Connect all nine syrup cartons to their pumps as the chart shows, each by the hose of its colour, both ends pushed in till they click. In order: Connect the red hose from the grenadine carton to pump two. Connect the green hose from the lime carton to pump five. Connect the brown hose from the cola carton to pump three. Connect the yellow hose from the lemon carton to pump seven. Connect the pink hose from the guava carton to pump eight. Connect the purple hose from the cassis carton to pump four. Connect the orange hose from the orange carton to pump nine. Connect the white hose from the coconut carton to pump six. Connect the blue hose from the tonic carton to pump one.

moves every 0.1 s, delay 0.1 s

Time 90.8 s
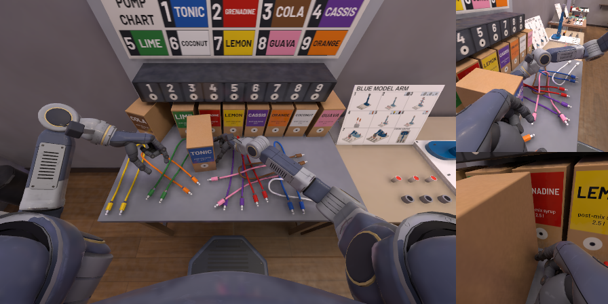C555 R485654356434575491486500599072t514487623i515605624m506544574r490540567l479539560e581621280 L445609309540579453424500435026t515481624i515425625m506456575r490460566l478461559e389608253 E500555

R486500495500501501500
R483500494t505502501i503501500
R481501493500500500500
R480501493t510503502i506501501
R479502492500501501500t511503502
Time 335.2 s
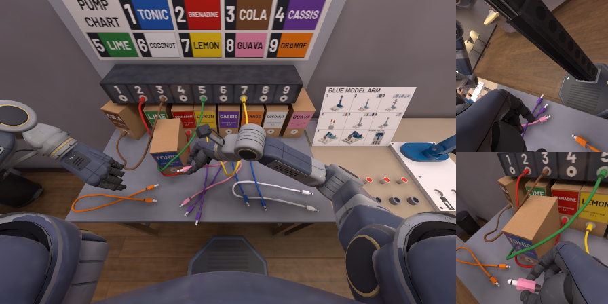C555 R469612310437566460468525591003t515533624i516559625m506545563r490541557l479540552e579610294 L416613297512598517418500557026t515482624i515425626m506456574r490460566l478461560e374575234 E500555

R518447501489514507500r500501499l500501499e502484512
R516447501489512508500e501483512
R512446500489509510500e500484512
R508445499489507513500e498485511
R506446500490505514500e497487510 L504501498501500499500
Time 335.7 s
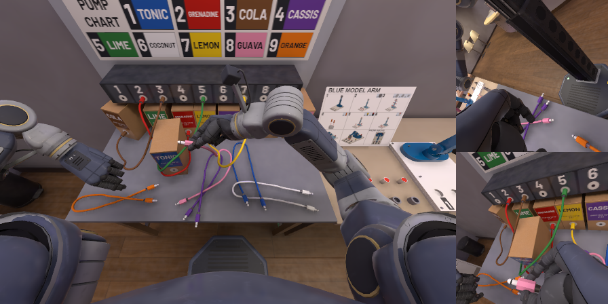C555 R477582311419547465484540590004t515533624i516559625m506545562r490542556l478542551e580602300 L416613297512598517418500557026t515482624i515425626m506456574r490460566l478461560e374575234 E500555

R505445500491503515500e496487510 L510503498504500498500
R505445499491502515500e496487510 L525508497511500493500
R505445499492501515500e496487509 L540512496517500488500
R505445499494500516500e494487508 L547515495520500486500
R505445500495499516500e493487509 L545514496519500487500
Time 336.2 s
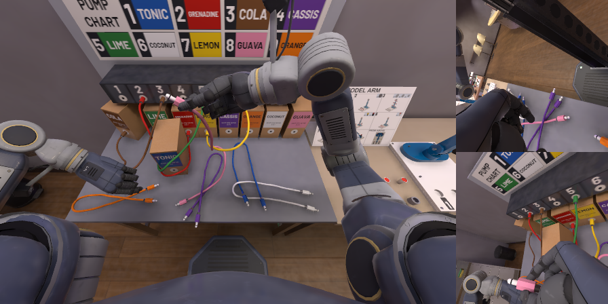C555 R479551311408517464476549584004t515533624i516559625m506545562r490542556l478542551e578594306 L429617297524591535418500557026t515482624i515425626m506456574r490460566l478461560e377585227 E500555

R505446500496499515500 L532509498513500491500
R504446501497498515500 L516504499507500495500
R504445501499497515500 L506501499
R503445500500497515500
R503447499501498511500e491474509
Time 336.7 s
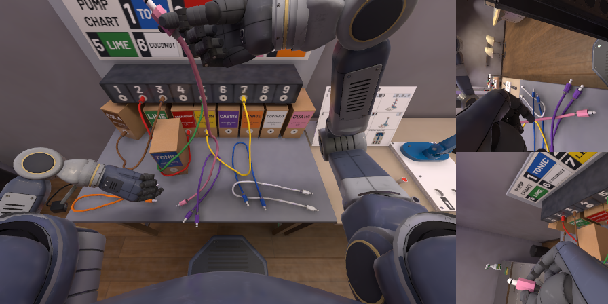C555 R480520312409489460460545580004t516533624i516559625m506545562r490542556l478542551e573584311 L441620297534580550418500557026t515482624i515425626m506456574r490460566l478461560e386598219 E500555

R503449498501499506500e495464509
R502449498500500503500
R501450499500500502500
R501451499
R501451498
